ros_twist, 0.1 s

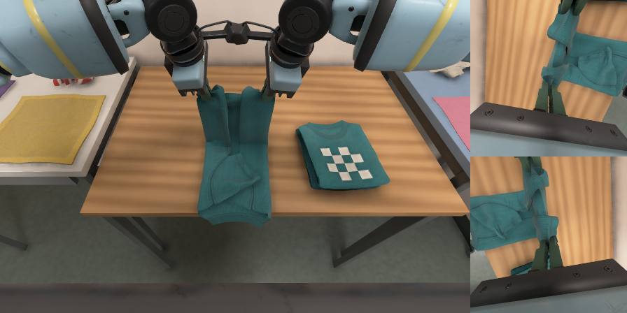R 588 -71 187, 30 15 -94, 95 0 31, 6. L 593 64 187, 30 -14 -94, -95 1 -31, 5. Base. Head 0 54. Camera 182 0 512, 59 0 -81, 0 -100 0

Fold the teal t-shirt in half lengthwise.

right_twist: {linear: {x: 0.064, y: -0.001, z: 0.001}, angular: {x: 0.00, y: 0.00, z: 0.00}}
right_gripper: {position: 0.005}
left_twist: {linear: {x: 0.067, y: 0.001, z: 0.002}, angular: {x: 0.00, y: 0.00, z: 0.00}}
left_gripper: {position: 0.001}
cmd_vel: {linear: {x: -0.070, y: 0.000}, angular: {z: 0.00}}
head: {pan: 0.00, tilt: 0.00}
